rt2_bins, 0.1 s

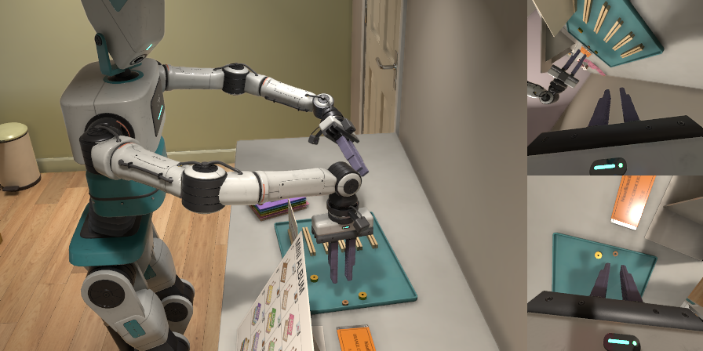R 568 -361 892, -1 1 -100, -99 -16 1, 24. L 674 -31 987, 27 -88 -38, 61 46 -64, 22. Base. Camera 387 -1418 1761, 1 87 -49, 100 -5 -6

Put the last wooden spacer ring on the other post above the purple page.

0 129 123 121 128 128 123 207 128 128 128 128 128 128 210 128 128 128
